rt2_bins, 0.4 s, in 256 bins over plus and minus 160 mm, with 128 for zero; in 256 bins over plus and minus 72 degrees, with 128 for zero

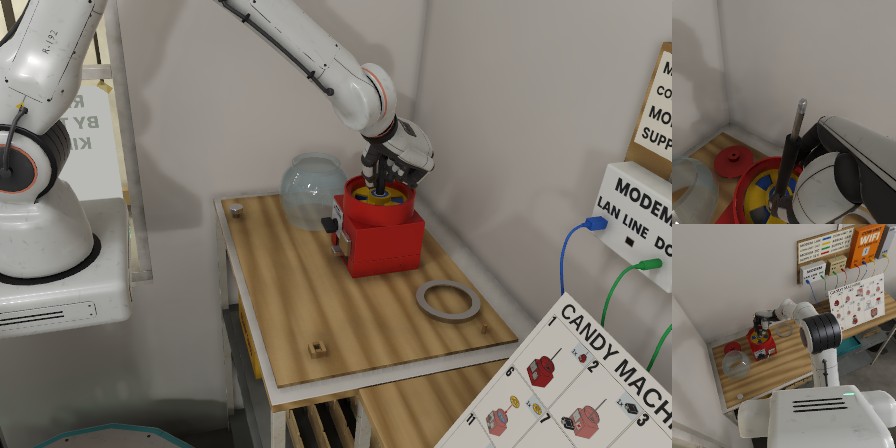R 669 86 191, -7 42 -90, 98 18 0, 9, tips 20 47 176, 23 93 177, 9 63 90, -14 61 81, -31 59 73. Base. Camera 247 -882 701, 28 81 -51, 95 -30 5

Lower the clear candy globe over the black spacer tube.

0 128 128 128 128 128 128 219 128 126 128 127 128 129 128 127 135 128 125 134 129 126 135 128 128 128
